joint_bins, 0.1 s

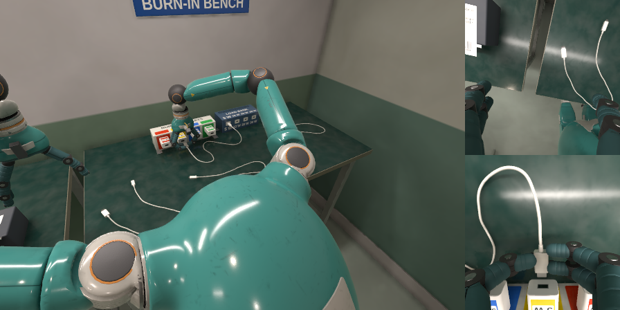R joints 146 59 -107 92 -64 77 152, 557 -129 49, -1 0 -100, 12 99 0, 10, tips 0 -16 129, 12 12 130, -12 12 130. L joints 141 97 -67 113 -56 115 -33, 391 301 224, -1 0 -100, 0 -100 0, 126, tips 0 75 145, 12 -74 147, -12 -74 147. Torso joints 297. Base. Camera -158 182 600, 62 -49 -62, -61 -79 2

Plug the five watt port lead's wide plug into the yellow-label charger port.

127 127 128 125 128 129 126 0 128 128 128 128 128 128 128 128 128 128 128 128 128 128 128 128 255 128 128 128 128 128 128 128 128 128 128 128 128 128
